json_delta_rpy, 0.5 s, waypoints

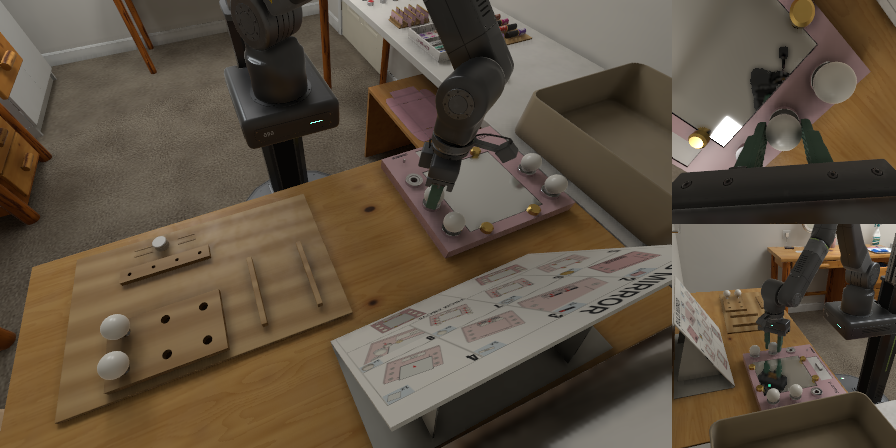R 526 193 61, 0 -1 -100, 75 -66 0, 38. Base. Camera 858 -136 553, -56 19 -81, 36 93 -3

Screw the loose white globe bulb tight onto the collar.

{"arm": {"position": {"x": -0.1, "y": 0.6, "z": 0.3}, "rotation": {"roll": 0.1, "pitch": 0.0, "yaw": -6.2}, "grip": 0.44}}
